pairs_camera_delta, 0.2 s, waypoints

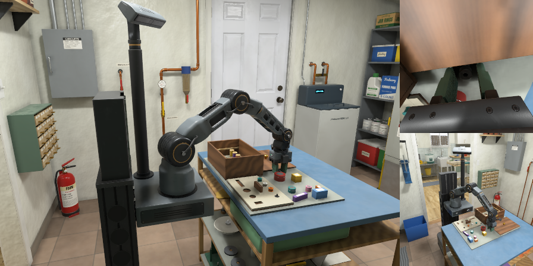R 396 187 1348, 1 96 26, 96 -8 26, 36. Base. Camera 561, -1 -96 -26

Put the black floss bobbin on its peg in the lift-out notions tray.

position x=+0 y=+0 z=+0 grip=-36 | base forward=+0 left=+0 turn_left=+0.0
